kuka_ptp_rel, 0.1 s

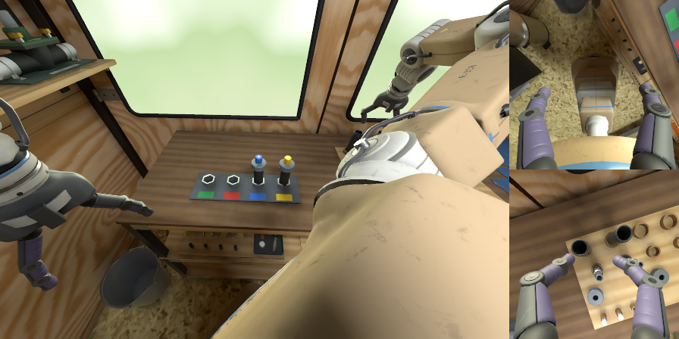R joints 38 124 -70 72 -50 20 -136, 75 -843 192, 10 -39 -92, -97 -26 0, 55, tips 0 -36 146, 0 35 147. L joints 135 -11 -107 81 -71 45 -86, 347 -2 253, 0 0 -100, 0 -100 0, 126, tips 0 75 146, 0 -74 147. Torso joints 430. Base. Head -52 45. Camera 76 -68 541, 43 -55 -71, -79 -62 0

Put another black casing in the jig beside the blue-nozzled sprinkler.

R: PTP_REL {A1 -0.67, A2 -2.76, A3 -1.89, A4 -6.45, A5 1.67, A6 1.93, A7 -0.62}
R: GRIP(55.9)
